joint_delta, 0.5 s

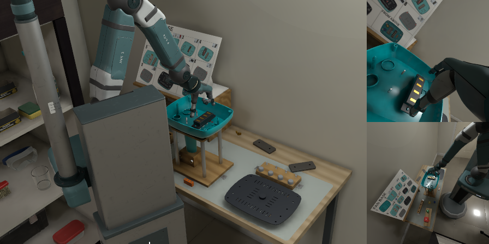R joints 75 15 141 -13 0, 185 -402 304, 1 -1 -100, 26 -97 1, 70, tips 15 -13 123, 15 101 125, 6 44 75. Torso joints 716. Base. Camera -1116 278 1194, 77 -35 -54, -46 -89 -7

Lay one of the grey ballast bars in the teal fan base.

R500500500500500489t501504502i510481504m499503514 B500500500
